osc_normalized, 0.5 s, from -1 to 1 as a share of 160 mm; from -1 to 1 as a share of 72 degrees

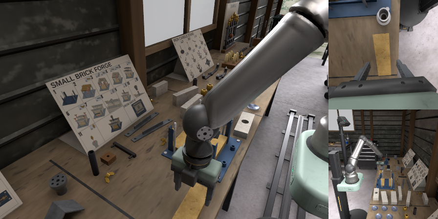R 364 372 89, 0 0 -100, -100 -1 0, 75. Base. Camera 242 708 556, 45 -72 -52, -85 -53 0

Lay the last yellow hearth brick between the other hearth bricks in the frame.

[0.005, -0.003, -0.244, 0.000, 0.000, 0.000, -0.37, 0.000, 0.000, 0.000]
